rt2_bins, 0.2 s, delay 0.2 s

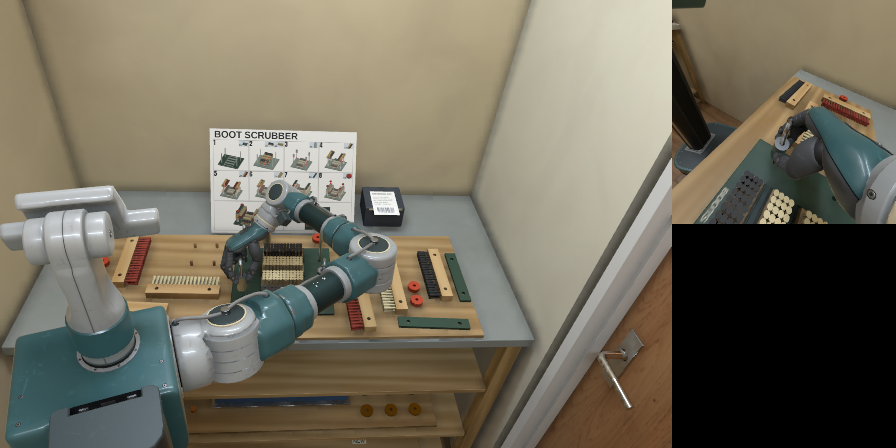R 424 -260 89, -39 12 -91, 13 99 8, 14, tips 16 34 123, 25 63 125, 5 62 124, -10 43 56, -22 42 51. Base. Camera -437 -106 996, 70 -32 -64, -36 -93 7

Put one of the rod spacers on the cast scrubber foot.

0 127 128 123 128 128 128 255 128 128 128 128 127 127 129 128 128 128 128 128 128 128 128 128 128 128
